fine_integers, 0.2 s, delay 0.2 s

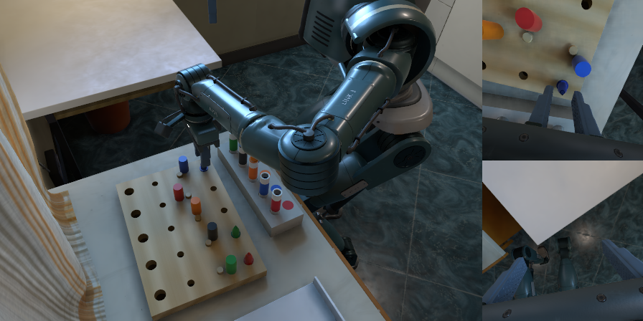R 372 -187 222, 0 0 -100, 0 -100 0, 110. L 412 225 67, -1 0 -100, 36 -93 0, 28. Base. Camera 375 849 727, -6 -67 -74, -100 7 1
37218,-18676,22244,-31412,-2,-1,11000,41164,22520,6650,30879,5732,-89,2809,0,0,0

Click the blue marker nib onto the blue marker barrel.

37231,-18671,22240,-31413,0,0,11000,41126,22532,4151,30888,5725,-73,2809,-9,0,0
